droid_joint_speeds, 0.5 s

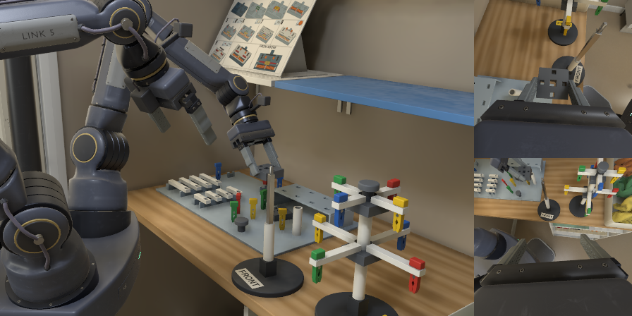R joints -26 -22 2 114 -5 66 -22, 308 -134 405, 38 41 -83, 73 -68 0, 110. L joints -20 13 -38 112 36 43 -94, 466 221 230, 39 -48 -79, -77 -63 0, 60. Torso joints 584. Base. Camera 405 -973 597, -1 96 -28, 100 1 2

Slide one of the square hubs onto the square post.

[0.00, 0.00, 0.00, 0.00, 0.00, 0.00, 0.00, 0.00, -0.44, -0.06, 0.22, -0.32, -0.40, 0.31, 0.68, 0.54, 0.000, 0.000, 0.000, 0.000]
